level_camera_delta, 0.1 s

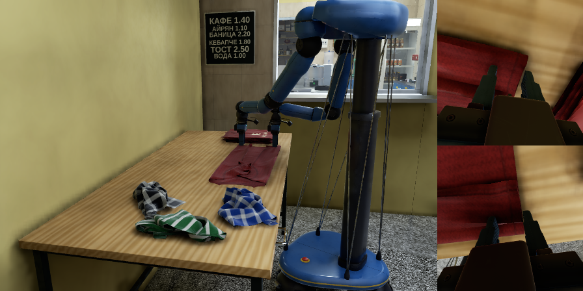R 334 527 2095, 0 100 0, 23 0 97, 40. L 136 527 2144, 0 100 0, 23 0 97, 40. Base. Camera 1359, 0 25 97, 100 2 0

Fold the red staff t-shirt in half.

R499505501499500501500 L500504500499500500500 B500500500
